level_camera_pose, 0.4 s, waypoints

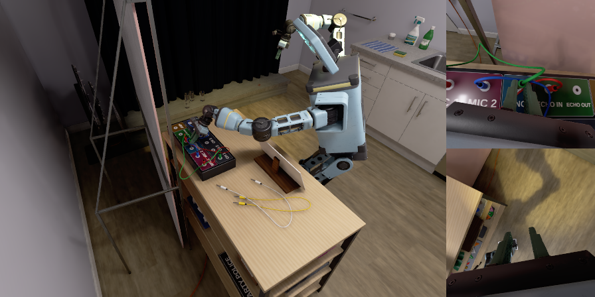R 386 727 1813, -23 97 10, 36 -1 93, 33. L -181 959 1153, -54 81 -23, -38 1 93, 13. Base. Camera 1086, 0 66 75, 100 0 0
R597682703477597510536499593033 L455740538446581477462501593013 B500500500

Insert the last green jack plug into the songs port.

R597682703477597510537499593033 L455743539446581477462501593000
